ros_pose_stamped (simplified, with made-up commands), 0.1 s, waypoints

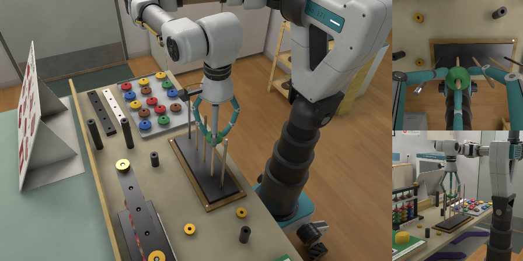R 336 1 198, -2 0 -100, -51 -86 1, 39, tips 0 -25 199, 23 13 199, -23 14 199. Base. Camera 607 465 765, -30 -63 -71, -91 42 0
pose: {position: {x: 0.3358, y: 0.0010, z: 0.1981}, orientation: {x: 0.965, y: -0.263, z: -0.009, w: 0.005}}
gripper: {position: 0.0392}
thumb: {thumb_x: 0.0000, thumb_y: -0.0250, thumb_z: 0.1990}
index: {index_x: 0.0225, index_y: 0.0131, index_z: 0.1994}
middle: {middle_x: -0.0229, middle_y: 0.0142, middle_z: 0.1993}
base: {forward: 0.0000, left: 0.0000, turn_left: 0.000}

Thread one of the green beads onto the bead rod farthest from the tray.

pose: {position: {x: 0.3360, y: 0.0009, z: 0.1200}, orientation: {x: 0.963, y: -0.268, z: 0.002, w: 0.003}}
gripper: {position: 0.0243}
thumb: {thumb_x: 0.0000, thumb_y: -0.0124, thumb_z: 0.1958}
index: {index_x: 0.0052, index_y: 0.0023, index_z: 0.1933}
middle: {middle_x: -0.0042, middle_y: 0.0047, middle_z: 0.1933}
base: {forward: 0.0005, left: -0.0005, turn_left: 0.000}
